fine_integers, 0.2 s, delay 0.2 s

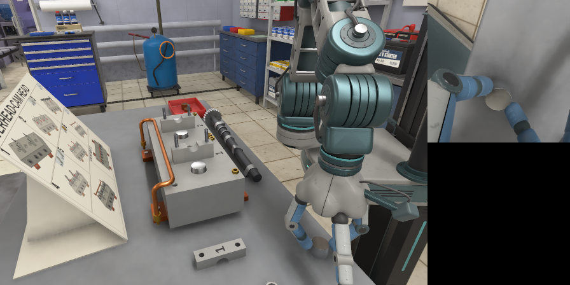R 230 388 32, 0 0 -100, 100 -2 0, 27, tips 0 -23 158, 124 0 138, 0 24 158, -124 0 138. Base. Camera 386 738 413, 8 -88 -47, -100 -8 -3
22994,38840,3155,-22441,-21954,-37,2715,0,-2257,15769,12382,0,13834,0,2358,15812,-12377,0,13780,0,0,0

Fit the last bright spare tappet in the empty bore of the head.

23005,38843,3131,-22442,-21955,-36,1003,0,-893,15074,11363,0,14668,0,123,14578,-11442,0,14513,9,3,-1
